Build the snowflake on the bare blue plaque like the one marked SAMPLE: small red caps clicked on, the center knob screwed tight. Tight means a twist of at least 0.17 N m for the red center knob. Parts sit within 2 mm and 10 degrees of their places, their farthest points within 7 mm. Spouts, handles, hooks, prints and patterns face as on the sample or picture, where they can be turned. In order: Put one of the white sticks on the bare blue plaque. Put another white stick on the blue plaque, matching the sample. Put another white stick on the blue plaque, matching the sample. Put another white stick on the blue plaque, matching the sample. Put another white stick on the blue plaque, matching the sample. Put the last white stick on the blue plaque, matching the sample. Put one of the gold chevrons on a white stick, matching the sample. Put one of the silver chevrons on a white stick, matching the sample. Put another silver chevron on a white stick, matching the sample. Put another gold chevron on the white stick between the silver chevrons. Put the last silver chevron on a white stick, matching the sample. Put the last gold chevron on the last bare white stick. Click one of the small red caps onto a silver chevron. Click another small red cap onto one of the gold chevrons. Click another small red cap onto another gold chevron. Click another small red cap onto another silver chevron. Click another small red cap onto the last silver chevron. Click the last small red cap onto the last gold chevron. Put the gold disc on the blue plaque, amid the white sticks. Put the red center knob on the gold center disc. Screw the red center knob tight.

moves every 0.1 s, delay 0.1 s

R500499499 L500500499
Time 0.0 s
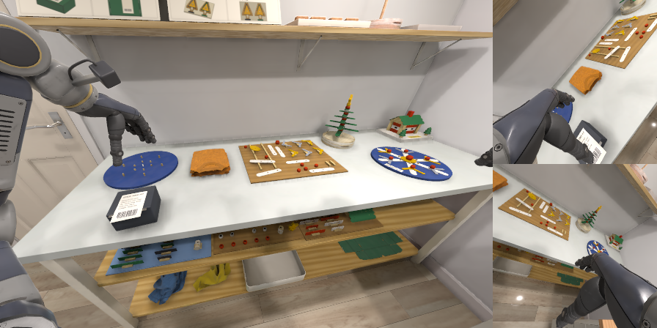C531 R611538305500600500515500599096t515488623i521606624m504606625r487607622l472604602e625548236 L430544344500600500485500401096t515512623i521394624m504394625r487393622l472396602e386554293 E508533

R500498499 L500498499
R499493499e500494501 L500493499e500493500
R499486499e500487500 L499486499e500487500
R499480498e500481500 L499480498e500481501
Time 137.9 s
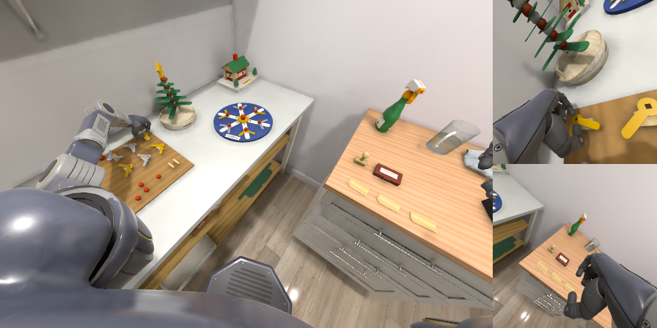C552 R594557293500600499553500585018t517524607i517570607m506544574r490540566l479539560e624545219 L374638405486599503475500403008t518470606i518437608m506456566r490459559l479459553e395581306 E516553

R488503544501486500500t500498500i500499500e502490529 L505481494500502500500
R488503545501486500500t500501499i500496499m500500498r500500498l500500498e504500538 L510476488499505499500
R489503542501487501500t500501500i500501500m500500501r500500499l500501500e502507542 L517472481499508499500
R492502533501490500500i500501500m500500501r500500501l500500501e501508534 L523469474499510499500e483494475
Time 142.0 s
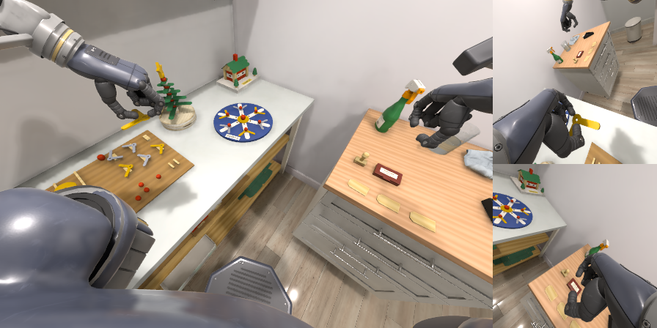C552 R587559318500600500528500596017t516525607i517570607m506544574r490540566l479539560e624556249 L442557330500600500403500477008t518470606i518437608m506456566r490459559l479459553e378555282 E516553

L500499498
hold
hold
hold
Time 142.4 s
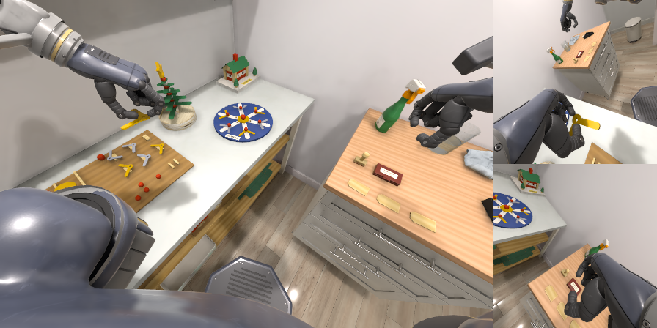C552 R587559318500600500528500596017t516525607i517570607m506544574r490540566l479539560e624556250 L442556330500600500403500477008t518470606i518437608m506456566r490459559l479459553e378554282 E516553

B499500502
B497500511
B493500524
B489500537
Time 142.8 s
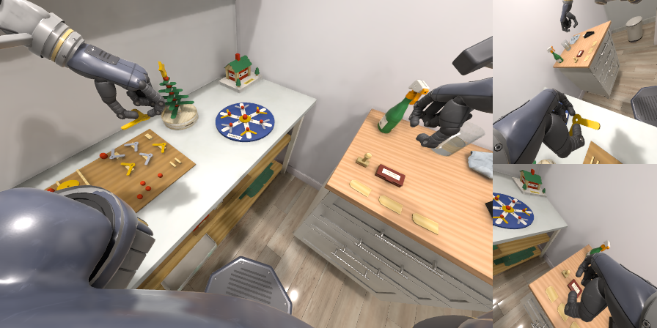C552 R587559318500600500528500596017t516525607i517570607m506544574r490540566l479539560e624555249 L442556330500600500403500477008t518470606i518437608m506456566r490459559l479459553e378554282 E516553

B485499548
B482499557
B479499565
B478499571
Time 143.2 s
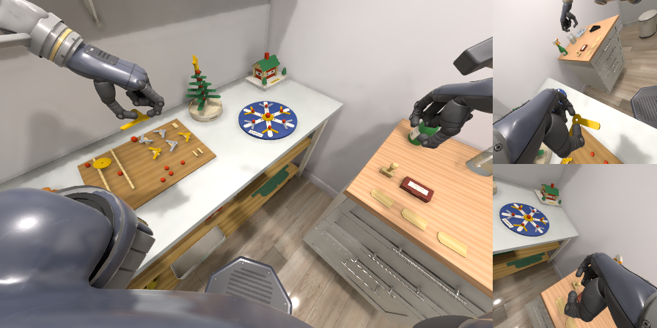C552 R587559318500600500528500596017t516525607i517570607m506544574r490540566l479539560e624555249 L442556330500600500403500477008t518470606i518437608m506456566r490459559l479459553e378554282 E516553

B477499575
B477499576
B477499574
B478498570
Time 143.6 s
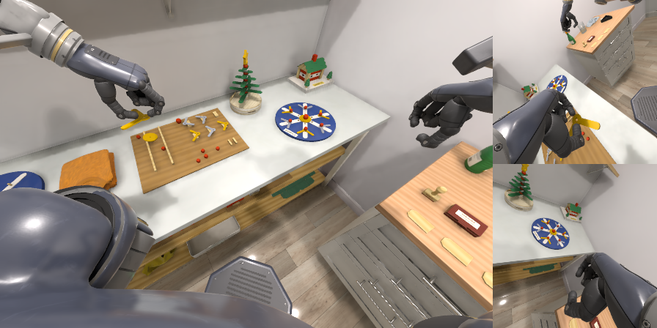C552 R587559318500600500528500596017t516525607i517570607m506544574r490540566l479539560e624555250 L442556330500600500403500477008t518470606i518437608m506456566r490459559l479459553e378554282 E516553

B480499564
B483499556
B486499546
B490500534
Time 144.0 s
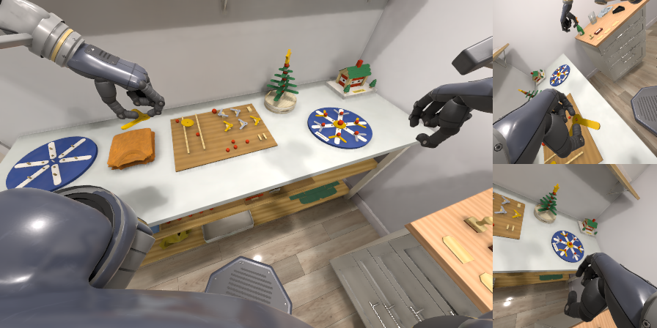C552 R587559319500600500528500596017t516525607i517570607m506544574r490540566l479539560e625555250 L442556330500600500403500477008t518470606i518437608m506456566r490459559l479459553e379554283 E516553

B494500521
B498500510
B499501508
B500504517
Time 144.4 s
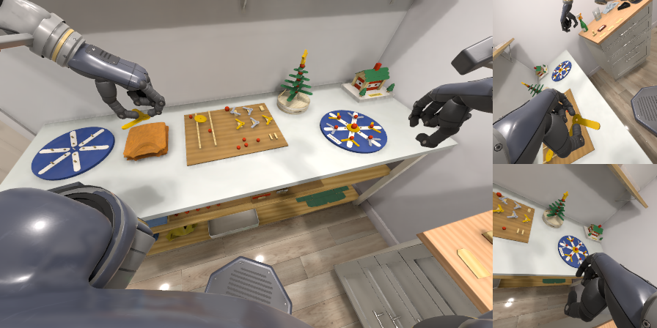C552 R587559319500600500528500596017t516525607i517570607m506544574r490540566l479539560e624556250 L442556330500600500403500477008t518470606i518437608m506456566r490459559l479459553e378554283 E516553

B499507531
B499510543
B498513553
B498515562
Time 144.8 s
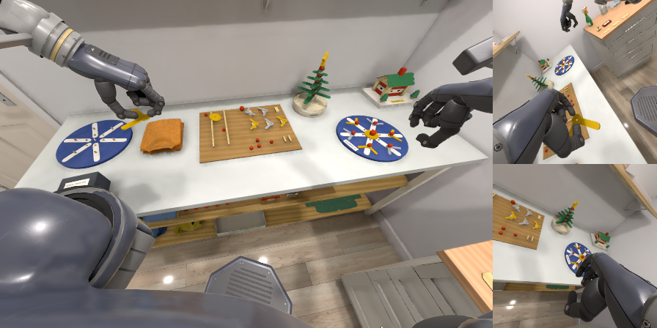C552 R587559318500600500528500596017t516525607i517570607m506544574r490540566l479539560e624556250 L442556330500600500403500477008t518470606i518437608m506456566r490459559l479459553e378554282 E516553

B497516569
B497516573
B497516575
B497517575
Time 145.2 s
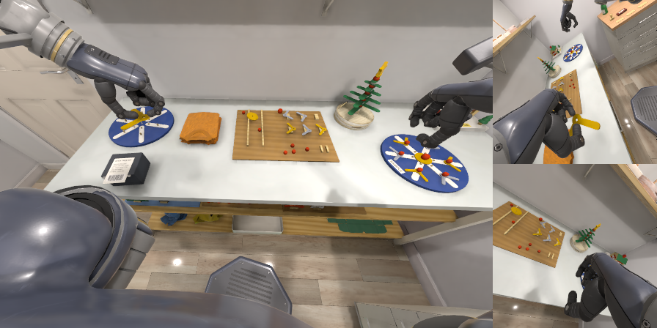C552 R587559318500600500528500596017t516525607i517570607m506544574r490540566l479539560e624555250 L442556330500600500403500477008t518470606i518437608m506456566r490459559l479459553e378554282 E516553

B497517573
B497515568
B497513561
B498512552
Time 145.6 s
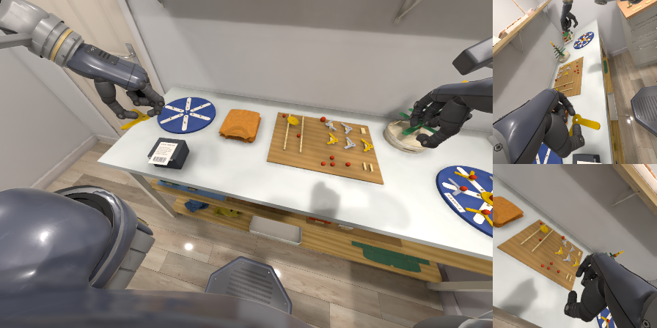C552 R587559318500600500528500596017t516525607i517570607m506544574r490540566l479539560e625555249 L442556330500600500403500477008t518470606i518437608m506456566r490459559l479459553e379554282 E516553

B499510542
B499507530
B499503517
B501501508
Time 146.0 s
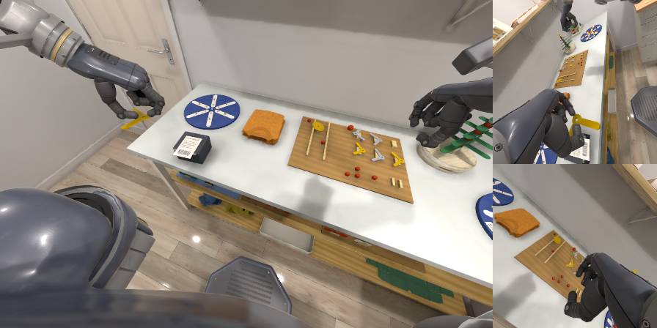C552 R587559318500600500528500596017t516525607i517570607m506544574r490540566l479539560e625555250 L442556330501600500403500477008t518470606i518437608m506456566r490459559l479459553e379554282 E516553

B503501510
B507502521
B511504534
B514505546
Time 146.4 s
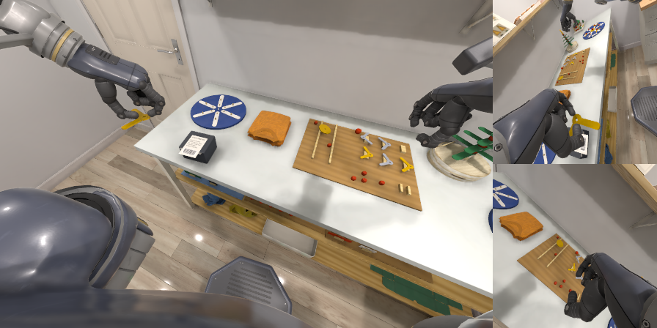C552 R587559319500600500528500596017t516525607i517570607m506544574r490540566l479539560e623556251 L442556330500600500403500477008t518470606i518437608m506456566r490459559l479459553e378554283 E516553

B517507556
B520508565
B521508570
B522508574
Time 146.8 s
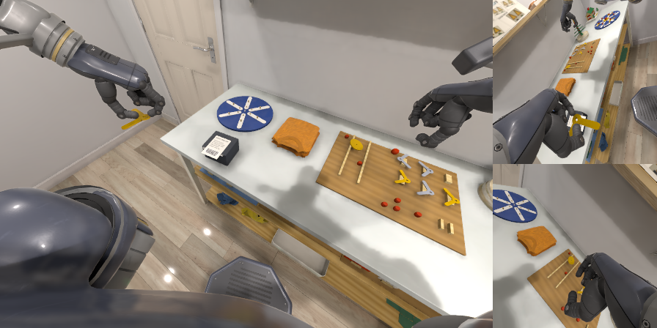C552 R587559318500600500528500596017t516525607i517570607m506544574r490540566l479539560e624556250 L442556330500600500403500477008t518470606i518437608m506456566r490459559l479459553e378554282 E516553

B522509576
B522509575
B522509572
B521508567
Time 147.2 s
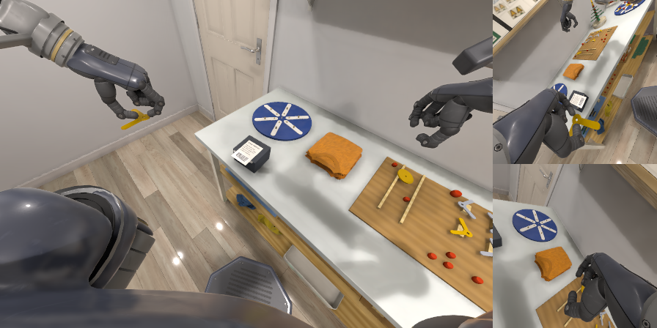C552 R587559318500600500528500596017t516525607i517570607m506544574r490540566l479539560e624555250 L442556330500600500403500477008t518470606i518437608m506456566r490459559l479459553e378554282 E516553

B518507559
B514505550
B511504540
B508503528
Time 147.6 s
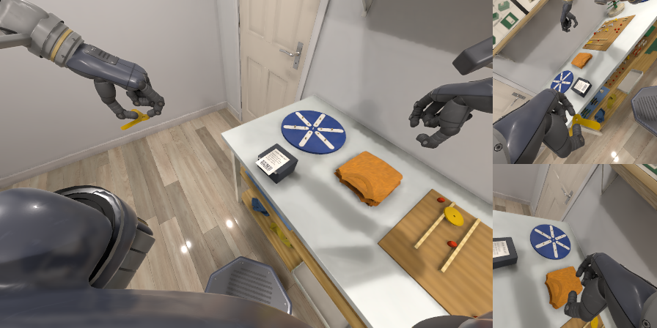C552 R587559318500600500528500596017t516525607i517570607m506544574r490540566l479539560e624555249 L442556329500600500403500477008t518470606i518437608m506456566r490459559l479459553e378554281 E516553

B505502514
hold
hold
hold
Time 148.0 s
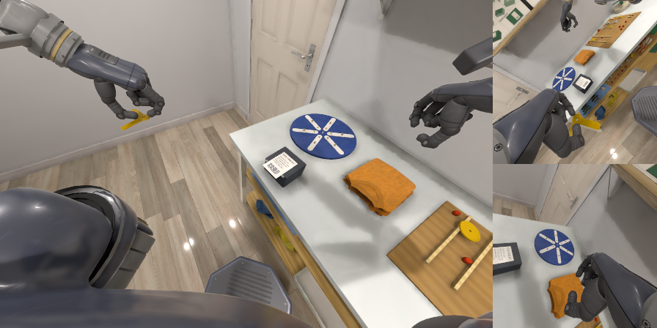C552 R587559318500600500528500596017t516525607i517570607m506544574r490540566l479539560e624555250 L442556330500600500403500477008t518470606i518437608m506456566r490459559l479459553e378554282 E516553

hold
hold
hold
E491500
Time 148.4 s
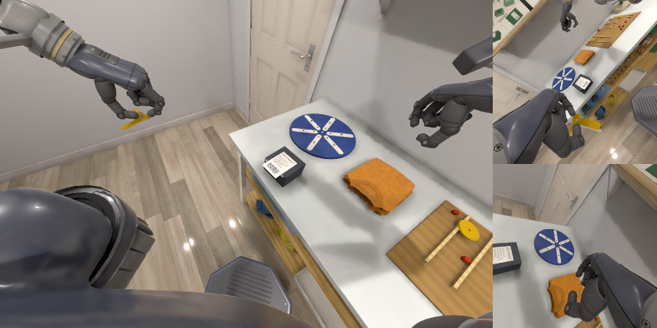C552 R587559318500600500528500596017t516525607i517570607m506544574r490540566l479539560e624556250 L442556330500600500403500477008t518470606i518437608m506456566r490459559l479459553e378554282 E516553

E468500
E435500
E403500
E382500
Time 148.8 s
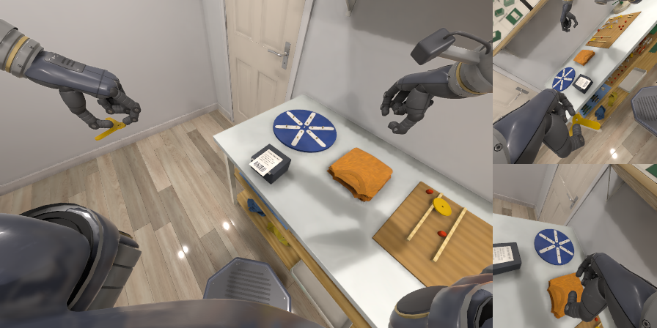C552 R566559336500600500506500600017t516525607i517570607m506544574r490540566l479539560e618556278 L422556315500600500410500456008t518470606i518437608m506456566r490459559l479459553e371554255 E503553

E378500
E392500
E421500
hold
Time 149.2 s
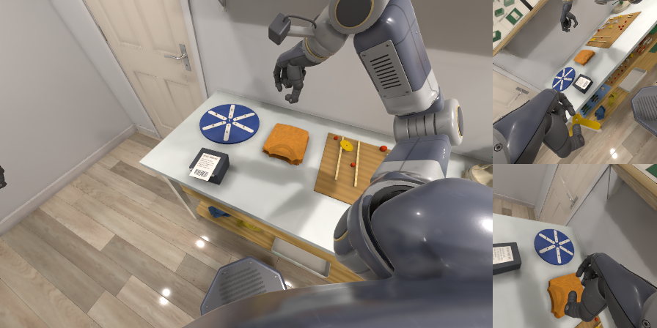C552 R512559357500600500460500591017t516525607i517570607m506544574r490540566l479539560e585556328 L394556272500600500441500419008t518470606i518437608m506456566r490459559l479459553e376554194 E476553

hold
hold
hold
hold
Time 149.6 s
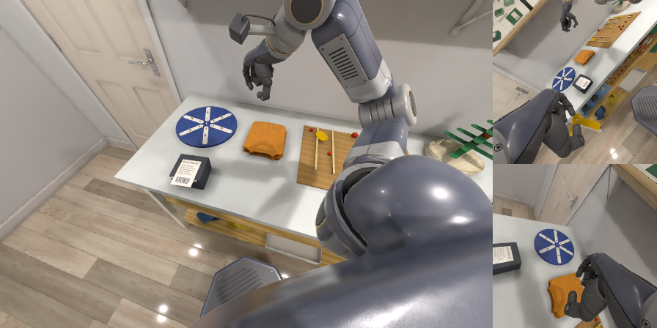C552 R504559357500600500453500588017t516525607i517570607m506544574r490540566l479539560e578556334 L392556265500600500446500416008t518470606i518437608m506456566r490459559l479459553e379554186 E472553

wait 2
R506502501500502500500e506498496
R513505503500505500500e512499492
R524509507500509500500e519506488
R534514511500513500500e521512484
